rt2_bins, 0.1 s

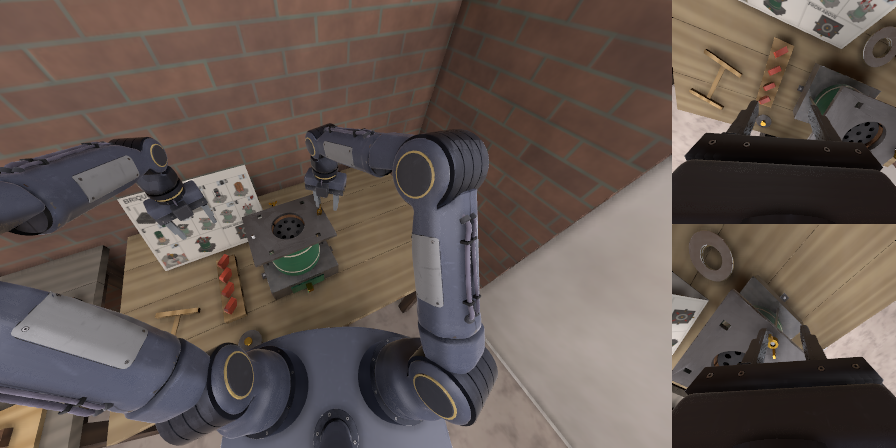R 523 -5 1059, 0 0 -100, -31 -95 0, 46. L 425 346 1105, 0 0 -100, 60 -80 0, 72. Base. Camera 46 -4 1592, 60 -4 -80, -6 -100 0

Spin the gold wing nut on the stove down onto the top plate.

0 122 124 128 128 128 128 149 128 128 128 128 128 128 88 128 128 128
